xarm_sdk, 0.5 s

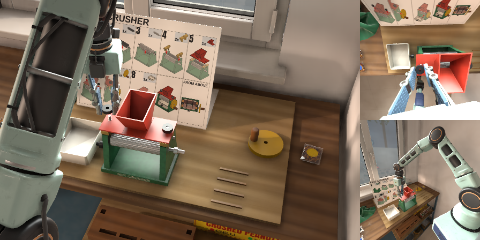R 504 237 202, -1 0 -100, 50 -87 -1, 26. Base. Camera -100 -344 948, 61 37 -70, 52 -85 0
arm.set_servo_cartesian([503.8, 236.9, 201.9, -179.6, 0.5, 29.8])
arm.set_gripper_position(162)
base.move(0.0, 0.0, 0.0)

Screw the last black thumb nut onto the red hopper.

arm.set_servo_cartesian([503.7, 233.9, 191.5, -179.9, 0.0, 29.8])
arm.set_gripper_position(93)
base.move(0.0, -0.1, 0.0)
